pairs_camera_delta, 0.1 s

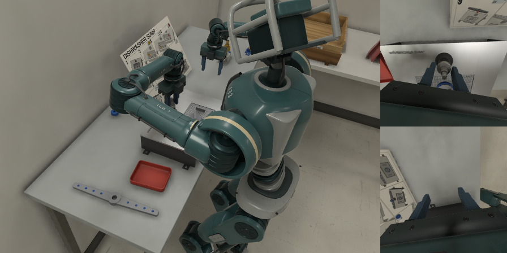R 99 -263 1410, -6 72 69, 92 31 -25, 68. L -74 -92 1227, -6 72 69, 62 -52 59, 38. Base. Camera 913, 6 -72 -69

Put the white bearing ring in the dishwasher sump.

R: position x=+0 y=+0 z=+0 | L: position x=+0 y=+0 z=+0 grip=+2
